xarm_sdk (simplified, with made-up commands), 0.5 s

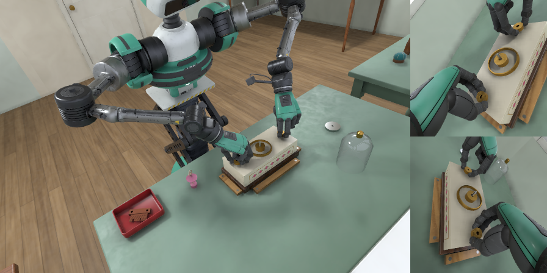R 515 -104 90, 0 -1 -100, 54 84 -1, 15, tips 17 31 124, 23 61 125, 5 62 125, -10 43 56, -22 41 51. L 519 94 91, 0 0 -100, -83 56 0, 14, tips 17 -30 124, 25 -61 125, 6 -57 124, -10 -43 56, -22 -42 51. Base. Camera 966 -426 674, -68 35 -64, 56 81 -16
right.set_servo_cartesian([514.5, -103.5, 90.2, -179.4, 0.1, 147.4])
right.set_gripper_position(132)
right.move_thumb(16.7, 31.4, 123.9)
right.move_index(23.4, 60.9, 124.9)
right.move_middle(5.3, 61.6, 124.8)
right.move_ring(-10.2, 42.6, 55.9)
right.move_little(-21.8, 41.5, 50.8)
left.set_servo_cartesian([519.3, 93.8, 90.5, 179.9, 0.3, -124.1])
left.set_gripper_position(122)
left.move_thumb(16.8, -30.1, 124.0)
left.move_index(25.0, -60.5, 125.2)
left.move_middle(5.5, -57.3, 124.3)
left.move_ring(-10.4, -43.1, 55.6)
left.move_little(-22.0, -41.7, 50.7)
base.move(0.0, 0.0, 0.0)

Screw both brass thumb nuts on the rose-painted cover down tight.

right.set_servo_cartesian([514.6, -103.1, 89.8, -179.3, 0.1, 147.1])
right.set_gripper_position(148)
right.move_thumb(17.0, 29.9, 124.1)
right.move_index(23.4, 62.2, 125.0)
right.move_middle(5.2, 62.9, 124.9)
right.move_ring(-10.4, 42.9, 55.8)
right.move_little(-21.3, 41.5, 50.6)
left.set_servo_cartesian([519.7, 94.0, 90.1, 180.0, 0.2, -123.9])
left.set_gripper_position(140)
left.move_thumb(16.7, -28.5, 123.9)
left.move_index(24.8, -62.0, 125.4)
left.move_middle(5.4, -58.9, 124.4)
left.move_ring(-10.2, -42.6, 55.7)
left.move_little(-21.5, -41.7, 50.7)
